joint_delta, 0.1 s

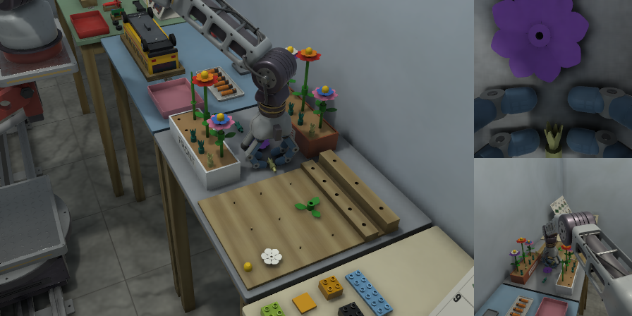R joints 54 72 49 0 60 -45, 727 -615 -2, 0 1 -100, 99 -17 0, 22, tips 19 -19 131, 18 19 131, -18 18 131, -18 -19 130. Torso joints 408. Base. Camera 286 -1369 734, 33 69 -64, 90 -43 0

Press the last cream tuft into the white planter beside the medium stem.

R500500501500498500498t500502500i500498500m500498500r500502500 B500500500
